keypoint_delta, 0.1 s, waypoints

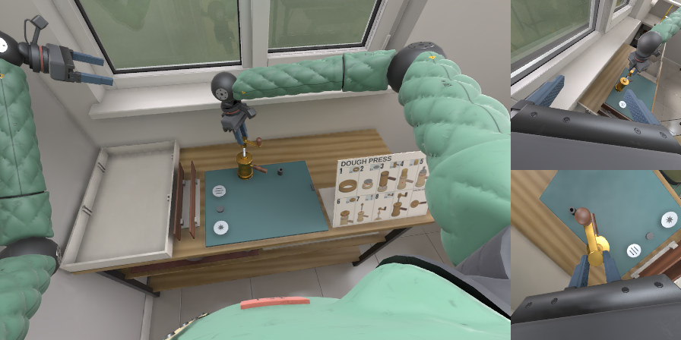R -45 615 604, 22 97 -10, -42 0 -91, 26. L -447 366 635, 72 51 47, 54 2 -84, 110. Camera 850, 0 80 60, 100 0 0

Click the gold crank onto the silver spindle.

R500508500496501490504500508 L499500500501499499501499499
